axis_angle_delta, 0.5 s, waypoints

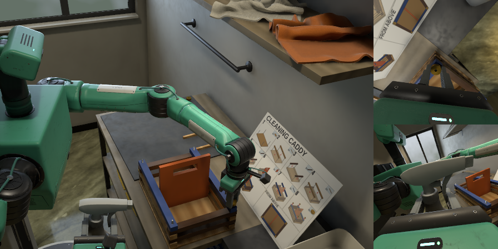R 310 -321 313, -12 99 -1, 98 12 -17, 51. L 691 -105 129, 0 1 -100, -67 -74 0, 25. Base. Camera 462 -945 1018, 7 82 -57, 100 -7 3

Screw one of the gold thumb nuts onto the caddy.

right position: 0.0 0.0 0.0; gripper: 4.6
left position: 0.0 0.0 0.0; rotation: 0.05 0.07 1.00 0.5; gripper: 3.7
base: 0.0 0.0 0.0
